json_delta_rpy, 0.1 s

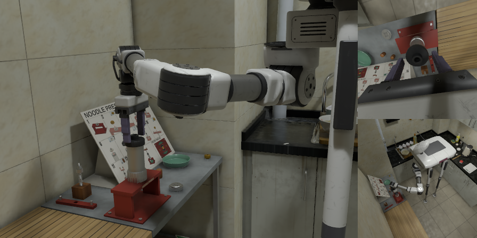R 660 87 229, 1 0 -100, -2 100 0, 71. Base. Camera 126 920 501, 41 -88 -23, -91 -42 -4

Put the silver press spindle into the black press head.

{"arm": {"position": {"x": 5.8, "y": 0.0, "z": 18.2}, "rotation": {"roll": 0.0, "pitch": 0.0, "yaw": 2.5}, "grip": 0.34}}
